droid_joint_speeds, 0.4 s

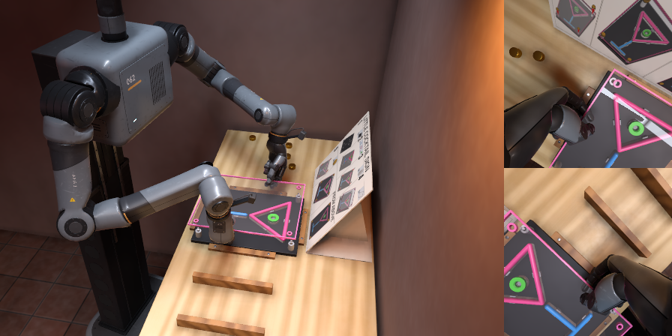R joints -2 18 -33 119 33 -99 115, 379 -41 73, -24 79 -57, 17 -54 -83, 1, tips 17 39 123, 24 57 124, 6 57 125, -14 43 57. L joints 0 51 -24 119 62 -83 117, 418 198 75, -13 -81 -57, -8 -56 82, 2, tips 17 -43 122, 25 -62 123, 6 -61 125, -14 -43 57. Torso joints 814. Base. Camera 798 -937 1006, -29 75 -59, 93 37 1

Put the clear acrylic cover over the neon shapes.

[0.07, -0.02, 0.02, -0.15, 0.07, 0.02, -0.06, 1.00, 0.000, 0.000, 0.000, 0.000, 0.000, 0.000, 0.000, 0.000, 0.000, 0.000, 0.000, 0.000, 0.05, -0.04, -0.06, -0.09, -0.02, -0.01, 0.02, 1.00, 0.000, 0.000, 0.000, 0.000, 0.000, 0.000, 0.000, 0.000, 0.000, 0.000, 0.000, 0.000, 0.000, 0.000, 0.000, 0.000]
